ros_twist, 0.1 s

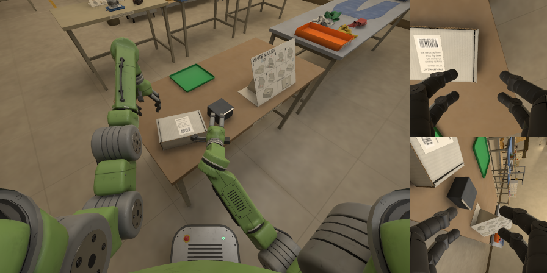R 535 -49 219, 92 -10 -38, 38 -4 93, 59, tips 18 -38 147, 18 38 147, -18 38 147, -18 -38 147. L 617 260 231, 0 0 -100, -30 95 0, 59, tips 18 38 147, 18 -38 147, -18 -38 147, -18 38 147. Base. Head 0 55. Camera 105 1 745, 57 0 -82, 0 -100 0

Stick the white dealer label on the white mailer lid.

finished: true
